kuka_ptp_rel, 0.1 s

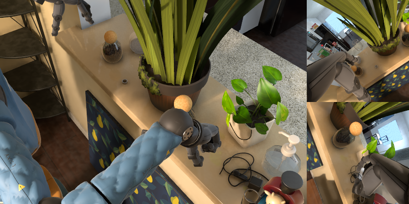R joints -26 81 34 102 76 -63 -23, 430 -580 127, 6 -35 -94, 92 39 -8, 10, tips 18 28 108, 26 65 109, 6 44 75, -13 40 67. L joints 120 8 -86 112 84 -96 103, 363 -47 285, 0 0 -100, -100 0 0, 96, tips 17 13 122, 29 -106 123, 6 -107 125, -18 -107 121. Torso joints 586. Camera 36 -866 833, 42 54 -73, 78 -62 0

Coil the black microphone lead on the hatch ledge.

R: PTP_REL {A1 0.11, A2 0.99, A3 -1.53, A4 -0.59, A5 -1.24, A6 0.91, A7 7.25}
R: GRIP(9.8)
